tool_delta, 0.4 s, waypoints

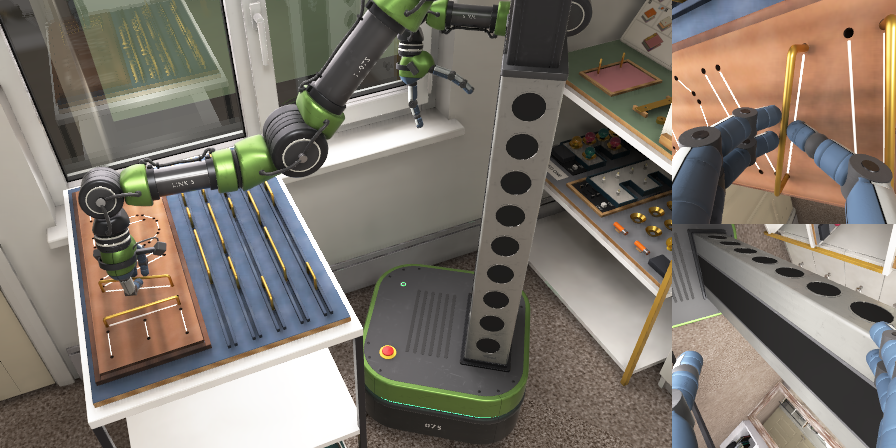R 220 844 1370, 56 71 -42, 79 -62 1, 126, tips 0 -75 146, 12 74 147, -12 74 147. L -440 902 878, -4 92 40, 6 40 -92, 5, tips 0 11 145, 12 -11 147, -12 -11 147. Base. Camera 1754, -3 67 75, 100 5 0

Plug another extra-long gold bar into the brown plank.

R500500500500500500500 L500500495500500500507t500503500i500497500m500497500
